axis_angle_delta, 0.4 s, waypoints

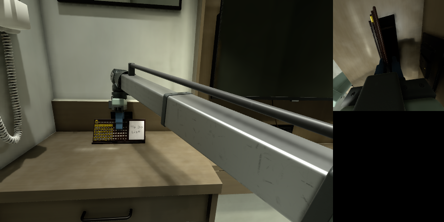R 1027 -257 909, -15 15 -98, 69 -69 -21, 21. Camera 435 139 1172, 61 -75 -26, -77 -64 3

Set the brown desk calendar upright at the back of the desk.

position: 0.1 -0.1 0.2; gripper: 5.5
